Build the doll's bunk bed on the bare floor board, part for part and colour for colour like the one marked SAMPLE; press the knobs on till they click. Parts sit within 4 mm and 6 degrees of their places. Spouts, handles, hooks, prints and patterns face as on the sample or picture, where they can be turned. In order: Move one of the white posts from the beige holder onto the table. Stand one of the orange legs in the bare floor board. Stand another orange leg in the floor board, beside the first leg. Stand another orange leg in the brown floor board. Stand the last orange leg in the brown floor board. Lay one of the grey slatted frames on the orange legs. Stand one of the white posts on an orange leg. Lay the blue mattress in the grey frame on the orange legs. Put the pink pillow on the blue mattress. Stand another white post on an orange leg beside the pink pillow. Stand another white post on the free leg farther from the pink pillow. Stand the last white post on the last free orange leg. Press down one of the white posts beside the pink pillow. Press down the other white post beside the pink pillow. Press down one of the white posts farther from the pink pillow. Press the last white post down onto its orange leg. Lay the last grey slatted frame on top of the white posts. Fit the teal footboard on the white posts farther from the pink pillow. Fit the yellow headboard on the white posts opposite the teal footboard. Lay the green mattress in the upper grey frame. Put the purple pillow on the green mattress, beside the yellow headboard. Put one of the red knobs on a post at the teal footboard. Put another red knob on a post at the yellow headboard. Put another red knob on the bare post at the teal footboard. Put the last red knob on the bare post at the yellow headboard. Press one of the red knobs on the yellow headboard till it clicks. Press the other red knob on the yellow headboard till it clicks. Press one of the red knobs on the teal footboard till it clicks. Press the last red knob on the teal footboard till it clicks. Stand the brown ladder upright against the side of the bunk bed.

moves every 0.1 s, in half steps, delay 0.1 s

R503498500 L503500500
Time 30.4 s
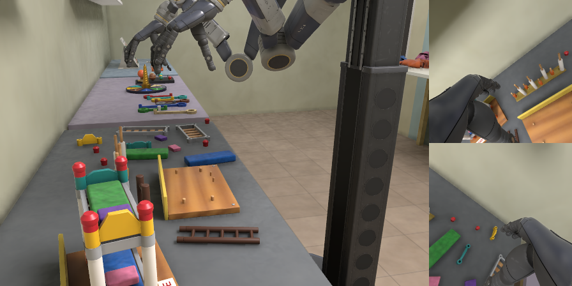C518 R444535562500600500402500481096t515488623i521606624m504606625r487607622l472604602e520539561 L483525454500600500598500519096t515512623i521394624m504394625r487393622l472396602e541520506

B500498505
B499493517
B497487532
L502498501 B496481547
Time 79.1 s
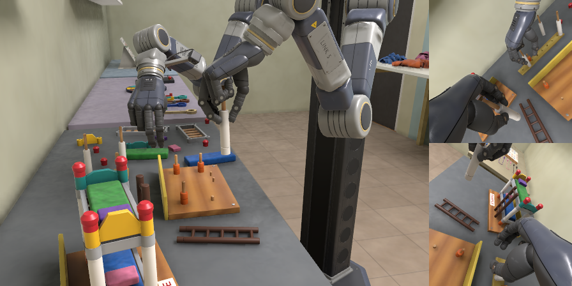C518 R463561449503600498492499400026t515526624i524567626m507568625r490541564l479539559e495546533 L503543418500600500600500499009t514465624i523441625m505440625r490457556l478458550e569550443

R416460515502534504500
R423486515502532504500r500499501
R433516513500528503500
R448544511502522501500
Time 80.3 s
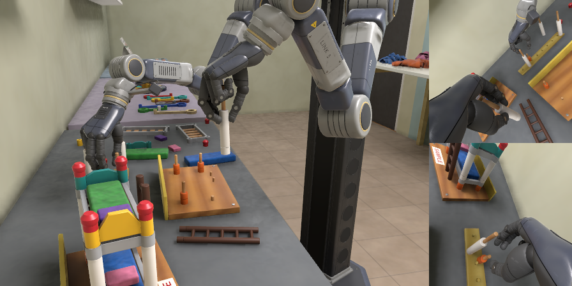C518 R436582453500600500456500410026t515526624i524567626m507568625r490540566l478539559e494547536 L503543418500600500600500499009t514465624i523441625m505440625r490457556l478458550e569550443

Lt503483494i498512495m501508497
hold
hold
hold
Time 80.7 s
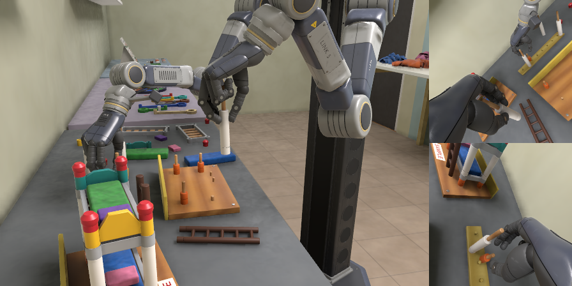C518 R436585453500600500456500410026t515526624i524567626m507568625r490540566l478539559e494547536 L503543418500600500600500499009t514465624i524442625m507440625r490457556l478458550e569550443

hold
L500498503
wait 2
R502516504
R502534504
R502548501
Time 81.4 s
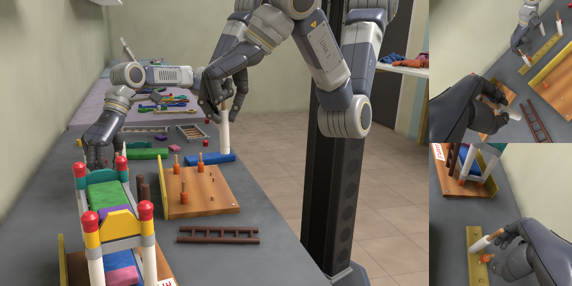C518 R436586453500600500456500410026t515526624i524567626m507568625r490540566l478539559e494548536 L503543418500600500600500499009t514465624i524442625m507440625r490457556l478458550e569550443

R500550500499502502500
R502544501
R502530504
R502514504
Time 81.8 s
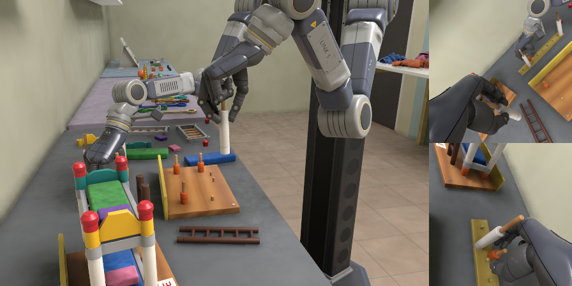C518 R436598453500600500455500410026t515526624i524567626m507568625r490540566l478539559e496549537 L503543418500600500600500499009t514465624i524442625m507440625r490457556l478458550e569550443

R500504503
hold
Rt500503500i500495500m500496500
Rt500504500i500494500m500495500
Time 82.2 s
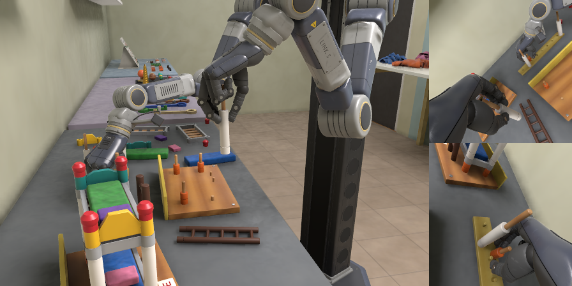C518 R436599453500600500455500411026t515526624i524567626m507568625r490540566l478539559e496549537 L503543418500600500600500499009t514465624i524442625m507440625r490457556l478458550e569550443

Ri500494500m500495500
Rt500504500i500495499m500495500
Rt500503500i500497500m500496500
Rt500503500i500498500
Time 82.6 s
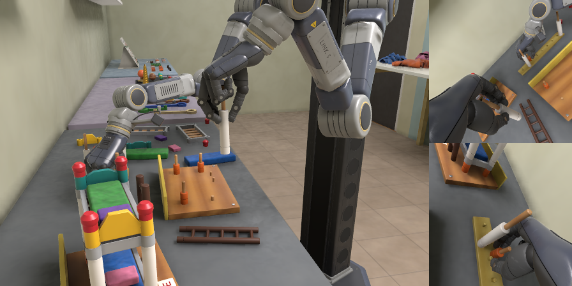C518 R436599453500600500455500411016t515530624i524561626m507562625r490540566l478539559e496549537 L503543418500600500600500499009t514465624i524442625m507440625r490457556l478458550e569550443

Rt500504500m500498500
Rt500504499i500498499m500498499
Rt501509497i499495498m499495498r500500497l501501498
Rt501513495i499493497m499493496
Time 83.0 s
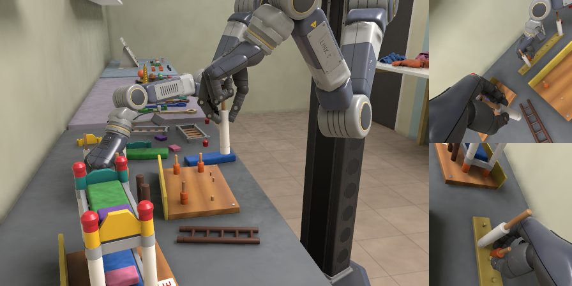C518 R436599453500600500455500411013t515532624i524559626m507560626r490540566l478539559e496549537 L503543418500600500600500499009t514465624i524442625m507440625r490457556l478458550e569550443

R502496501t501512496i499494498l501501497
R502482501t501512496i499493498m500493497r500500497l501500498
R502462501l501500498
R503434503r500500497l500500498 Lt504482494
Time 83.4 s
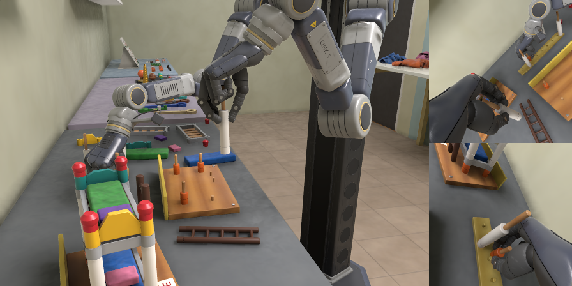C518 R436597453500600500455500410010t515534623i524558625m506559625r490540562l479540556e496549537 L503543418500600500600500499009t514465624i524442625m507440625r490457556l478458550e569550443

R504412501r500500497l500500498
R507400501
R509396502r500501497l500501498
R514394502
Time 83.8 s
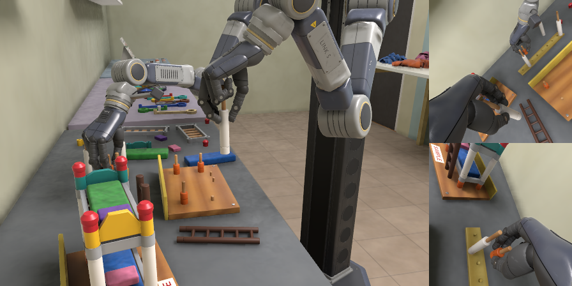C518 R437578453499600500455499411010t515534624i524557625m506559625r490540559l479540554e493546535 L503543418500600500600500499009t515465624i524442625m507440625r490457556l478458550e569550443

R520396501
R531398501r500501499l500501498
R541404498
R558420497
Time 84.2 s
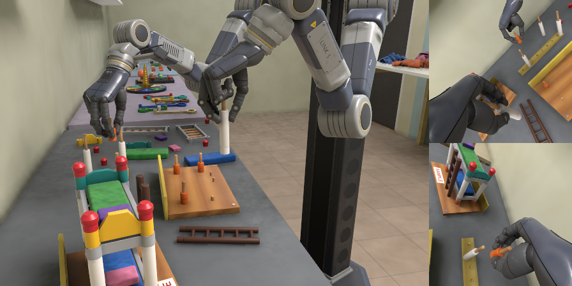C518 R441558453499600500455499411010t515534624i524557625m506559625r490541557l478541552e491543532 L503543418500600500600500499009t515465624i524442625m507440625r490457556l478458550e569550443

R572438496r500501499
R588470497500500500500
R597502494497498500500
R597528494
